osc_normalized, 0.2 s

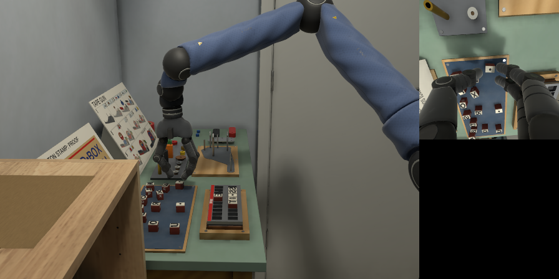R 579 -747 63, -4 3 -100, -87 50 5, 26, tips 0 -25 176, 15 23 178, -15 24 178. Base. Camera 875 383 523, -32 -90 -29, -94 34 -1

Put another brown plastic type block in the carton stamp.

[-0.007, 0.009, -0.081, 0.000, 0.000, 0.000, 0.65, 0.000, 0.000, 0.000, 0.000, 0.000, 0.000, 0.000, 0.000, 0.000, 0.000, 0.000, 0.000]
